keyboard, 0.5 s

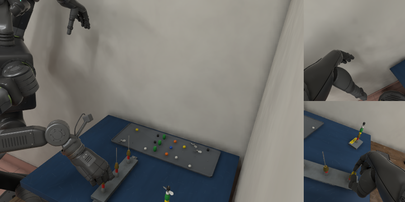R -126 612 615, 16 95 28, 84 1 -54, 2, tips 18 34 107, 19 57 109, 7 44 66, -10 41 59, -22 41 54. L -302 224 1084, -5 99 9, -44 6 -90, 96, tips 15 12 123, 21 -106 124, 4 -106 125, -13 -107 122, -28 -104 102. Base. Camera 693, 3 45 89, 100 -6 0

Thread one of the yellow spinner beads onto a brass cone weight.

R> w1 x2 thumb 0 -2 1 index -1 2 1
